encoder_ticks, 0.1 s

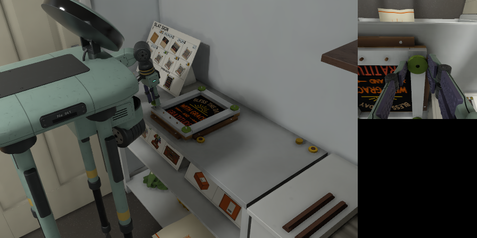R joints -112 97 58 135 66 99 152, 473 202 77, 15 1 -99, 0 100 1, 37. Torso joints 570. Base. Camera -187 -972 848, 46 70 -55, 81 -58 -5
779,3155,2711,3581,2801,3174,3773,37,570,0,0,2048

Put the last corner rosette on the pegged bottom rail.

778,3145,2725,3588,2816,3169,3774,31,570,0,0,2048
